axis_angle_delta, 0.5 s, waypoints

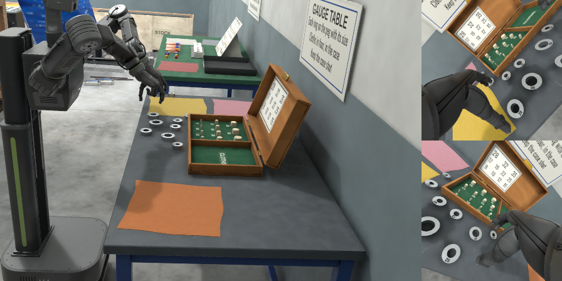R 443 -111 162, 0 -1 -100, 99 -13 0, 66, tips 13 0 104, 20 78 106, 5 79 105, -8 33 55, -18 33 50. L 435 117 133, 0 0 -100, -99 17 0, 81, tips 13 11 103, 20 -89 104, 5 -90 105, -8 -34 56, -18 -33 50. Base. Camera 571 -1786 703, 7 92 -39, 100 -4 7

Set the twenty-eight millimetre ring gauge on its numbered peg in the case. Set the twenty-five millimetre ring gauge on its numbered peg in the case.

right position: -2.2 2.8 -5.9; rotation: 0.23 -0.16 -0.96 1.8; thumb: 0.0 0.0 0.0; index: 0.0 0.0 0.0; middle: 0.0 0.0 0.0; ring: 0.0 0.0 0.0; little: 0.1 0.0 0.0
left position: 0.0 0.0 0.0; thumb: 0.0 0.0 0.0; index: 0.0 0.0 0.0; ring: 0.0 0.0 0.0; little: 0.0 0.0 0.0
base: 0.0 0.0 0.0
